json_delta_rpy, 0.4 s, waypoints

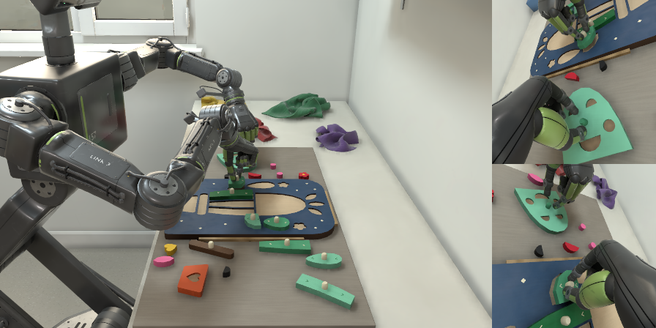R 399 148 867, -2 1 -100, 43 90 0, 1, tips 15 35 125, 16 58 126, 7 44 66, -10 42 59, -21 41 53. L 365 341 858, 0 0 -100, -62 79 0, 10, tips 15 -29 125, 15 -65 126, 6 -43 74, -10 -40 66, -21 -39 60. Base. Camera 646 -957 1433, -18 89 -43, 98 20 1

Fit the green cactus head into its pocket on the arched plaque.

{"right": {"position": {"x": -0.6, "y": 0.4, "z": -9.6}, "rotation": {"roll": 0.4, "pitch": 1.0, "yaw": 0.0}, "grip": 0.00, "thumb": {"thumb_x": 0.9, "thumb_y": 6.2, "thumb_z": -1.5}, "index": {"index_x": 0.8, "index_y": -6.9, "index_z": -2.0}, "middle": {"middle_x": 0.0, "middle_y": -0.9, "middle_z": 0.9}, "ring": {"ring_x": 0.0, "ring_y": 0.0, "ring_z": 0.9}, "little": {"little_x": 0.3, "little_y": 0.0, "little_z": 0.1}}, "left": {"position": {"x": -0.7, "y": -0.7, "z": -16.3}, "grip": 0.09, "thumb": {"thumb_x": -0.1, "thumb_y": -1.0, "thumb_z": 0.0}, "index": {"index_x": -0.1, "index_y": 1.1, "index_z": -0.1}, "middle": {"middle_x": 0.3, "middle_y": -0.3, "middle_z": 0.6}, "ring": {"ring_x": -0.1, "ring_y": 0.0, "ring_z": -0.1}, "little": {"little_x": 0.2, "little_y": 0.0, "little_z": 0.1}}, "base": {"forward": 0.0, "left": -0.1, "turn_left": 0.0}}
